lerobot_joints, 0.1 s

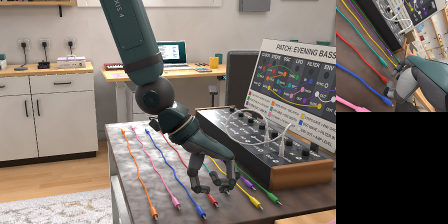R joints 48 53 108 -21 -24, 439 -415 839, -13 -22 -97, 87 -48 0, 8, tips 17 31 106, 18 64 108, 6 43 74. Torso joints 705. Camera -10 -821 1188, 61 75 -28, 77 -63 -1
{"j1.pos": 47.6, "j2.pos": 53.2, "j3.pos": 108.1, "j4.pos": -20.6, "j5.pos": -23.6, "grip.pos": 8, "thumb_x.pos": 17.4, "thumb_y.pos": 30.7, "thumb_z.pos": 106.1, "index_x.pos": 17.6, "index_y.pos": 63.9, "index_z.pos": 108.2, "middle_x.pos": 6.5, "middle_y.pos": 43.2, "middle_z.pos": 73.7, "t1.pos": 705.0}

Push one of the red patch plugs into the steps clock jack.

{"j1.pos": 47.6, "j2.pos": 55.6, "j3.pos": 107.4, "j4.pos": -22.7, "j5.pos": -23.9, "grip.pos": 8, "thumb_x.pos": 17.5, "thumb_y.pos": 30.6, "thumb_z.pos": 106.1, "index_x.pos": 17.6, "index_y.pos": 63.6, "index_z.pos": 108.1, "middle_x.pos": 6.5, "middle_y.pos": 43.3, "middle_z.pos": 73.9, "t1.pos": 705.1}
